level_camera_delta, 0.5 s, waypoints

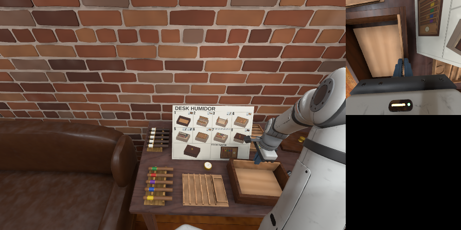R 406 620 403, 1 100 1, 7 -1 100, 5. Base. Camera 707, 0 64 77, 100 0 0

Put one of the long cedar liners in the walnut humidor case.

R501500500500500500515 B500500500
